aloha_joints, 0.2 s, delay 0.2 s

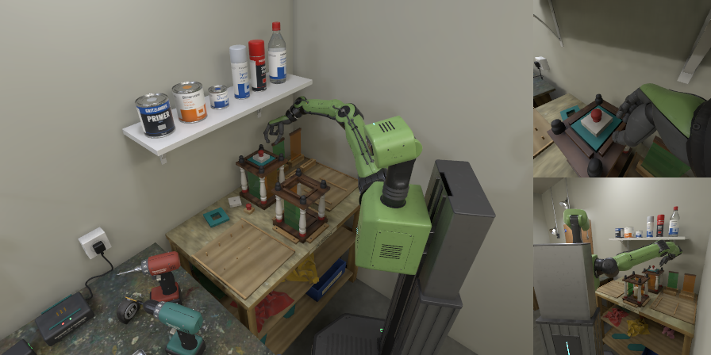R joints -35 115 49 57 144, 523 -587 284, 17 47 -87, 97 -22 7, 25, tips 15 27 125, 24 67 125, 7 67 126, -10 40 66. Torso joints 596. Base. Camera 220 766 1067, 20 -79 -58, -98 -21 -5
[-0.616, 2.007, 0.849, 0.991, 2.508, 0.27, 0.015, 0.027, 0.125, 0.024, 0.067, 0.125, 0.007, 0.067, 0.126, -0.010, 0.040, 0.066, 0.596, 0.000, 0.000, 0.000]

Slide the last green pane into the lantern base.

[-0.745, 2.029, 0.701, 0.953, 2.564, 0.26, 0.015, 0.027, 0.125, 0.024, 0.067, 0.125, 0.007, 0.067, 0.126, -0.010, 0.040, 0.066, 0.596, 0.000, 0.000, 0.000]
